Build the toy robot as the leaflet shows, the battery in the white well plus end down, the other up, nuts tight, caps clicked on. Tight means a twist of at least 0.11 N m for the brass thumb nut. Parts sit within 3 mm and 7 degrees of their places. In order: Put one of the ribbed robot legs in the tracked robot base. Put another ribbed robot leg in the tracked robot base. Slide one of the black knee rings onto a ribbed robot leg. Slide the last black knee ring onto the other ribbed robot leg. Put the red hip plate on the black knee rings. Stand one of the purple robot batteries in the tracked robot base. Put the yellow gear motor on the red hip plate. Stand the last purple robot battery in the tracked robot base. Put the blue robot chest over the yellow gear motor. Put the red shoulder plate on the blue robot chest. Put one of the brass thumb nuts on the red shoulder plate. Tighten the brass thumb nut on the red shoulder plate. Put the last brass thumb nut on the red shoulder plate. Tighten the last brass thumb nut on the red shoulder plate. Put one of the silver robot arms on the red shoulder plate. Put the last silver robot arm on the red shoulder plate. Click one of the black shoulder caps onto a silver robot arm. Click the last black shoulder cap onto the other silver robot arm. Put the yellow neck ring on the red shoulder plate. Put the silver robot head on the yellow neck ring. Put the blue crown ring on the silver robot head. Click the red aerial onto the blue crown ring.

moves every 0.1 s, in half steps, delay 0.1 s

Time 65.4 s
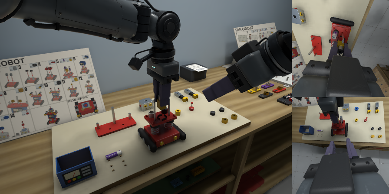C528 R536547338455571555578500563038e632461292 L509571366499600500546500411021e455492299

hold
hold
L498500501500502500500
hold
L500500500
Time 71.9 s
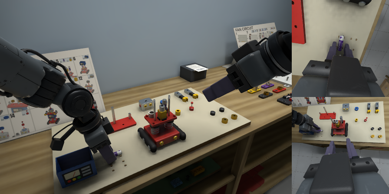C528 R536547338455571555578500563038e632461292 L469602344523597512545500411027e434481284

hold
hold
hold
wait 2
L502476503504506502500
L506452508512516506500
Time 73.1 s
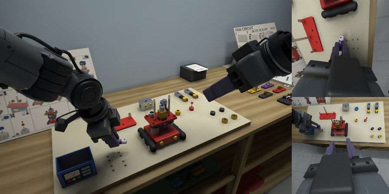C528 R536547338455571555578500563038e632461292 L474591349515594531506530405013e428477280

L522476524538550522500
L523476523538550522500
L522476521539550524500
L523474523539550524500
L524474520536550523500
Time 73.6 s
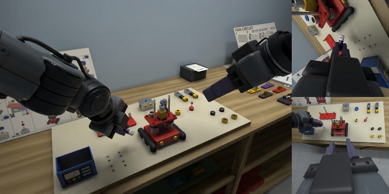C528 R536547338455571555578500563038e632461292 L480584356517581556455557431013e426475281

L524476520536550523500
L527476520538550522500
L528474519538550522500
L526474519536550523500
L526474519536550523500
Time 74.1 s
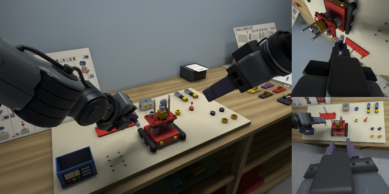C528 R536547338455571555578500563038e632461292 L487577361532563570420558484013e424476285

L527474517538550522500
L528476515538550522500
L528476515535550522500
L529476514535552522500
L526476513536552523500
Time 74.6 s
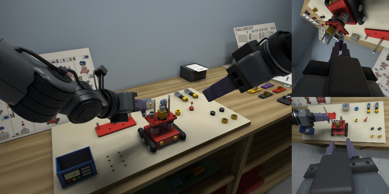C528 R536547338455571555578500563038e632461292 L495570365555547569417535543013e420475293

L526476513536550523500
L527480510535548522500
L520500508527538517500
L513516505518526512500
L508512501509514506500
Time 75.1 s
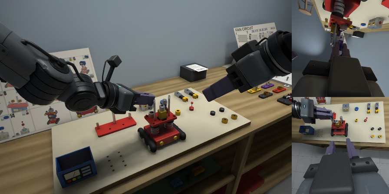C528 R536547338455571555578500563038e632461292 L501567368573540555440501580013e416473306

L503504500
hold
hold
hold
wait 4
L500502500502500499500
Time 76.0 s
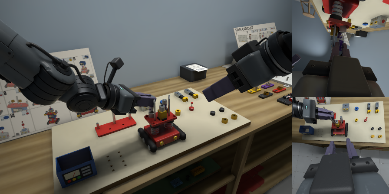C528 R536547338455571555578500563038e632461292 L502568368575540553443498582013e416474308

L500508500504500495500
L500510500504500495500
L502508499502500496500
L500506500
L501506502502500499500
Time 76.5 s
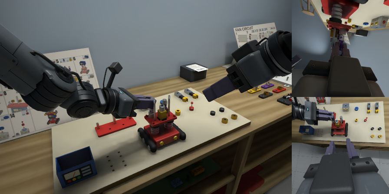C528 R536547338455571555578500563038e632461292 L502570368576536554443498582013e419476308

L504506502
L503506500503500493500
L499504498506500488500
L499504498508500487500
L497506500506500488500
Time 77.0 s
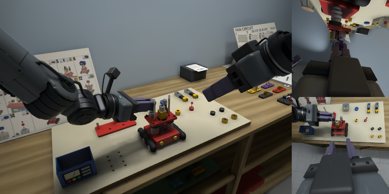C528 R536547338455571555578500563038e632461292 L502571368578530555443498582013e422478308

L497506500506500488500
L499508498504500492500
L499510498
L500510500
L500508500
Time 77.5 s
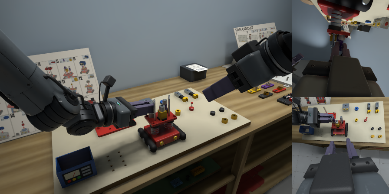C528 R536547338455571555578500563038e632461292 L502574368580522556443500582013e428482308

hold
hold
hold
L500500500500500500500
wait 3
L500500500500500500510
L500500500500500500504
hold
hold
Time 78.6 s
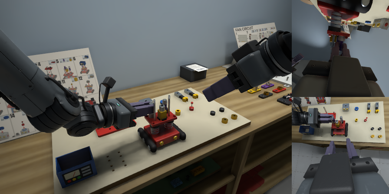C528 R536547338455571555578500563038e632461292 L501574368580522556443500582013e429483308

hold
hold
L499492498
L494470495
L483452490496496498500
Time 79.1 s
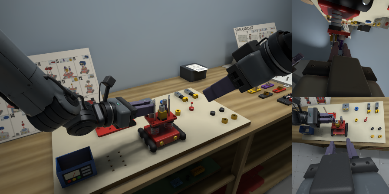C528 R536547338455571555578500563038e632461292 L502572368580522556443500582017e428482308

L470448485488482494500
L464460481479468488500
L463488480472458481500
L462508485468452479500
L462516485467450477500
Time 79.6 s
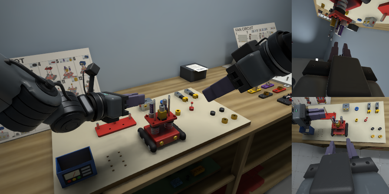C528 R536547338455571555578500563038e632461292 L492564363566526571425521562017e419475295

L460516482465448478500
L460518479466448480500
L460518479466450480500
L460518479466450480500
L458518479466448480500
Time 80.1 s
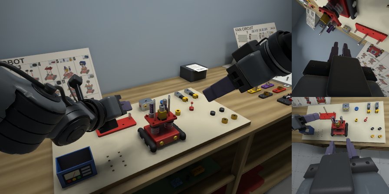C528 R536547338455571555578500563038e632461292 L481568358534543584414550509017e424474280

L461520476465448478500
L463520475465450478500
L461518473466450480500
L462518471466450480500
L465520471466450480500
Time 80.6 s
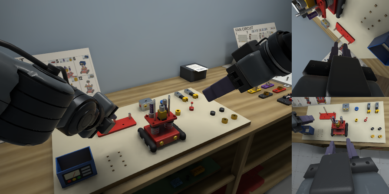C528 R536547338455571555578500563038e632461292 L470574351505566575436559451017e427471270

L465518471466450480540
L465518471466450480540
L465518468465450478540
L468518469465450478540
L468516469466450480540
